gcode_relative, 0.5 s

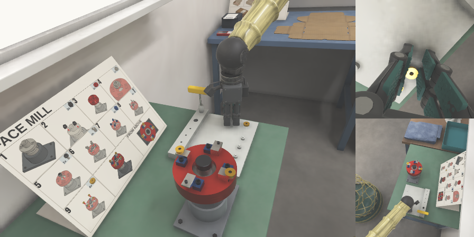R 720 -186 26, 0 0 -100, 16 -99 0, 18. Base. Camera 658 434 522, 30 -73 -61, -95 -28 -14

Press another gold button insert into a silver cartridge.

G91 G1 X0.2 Y1.9 Z37.9 A0.0 B0.0 C0.0 S0.3
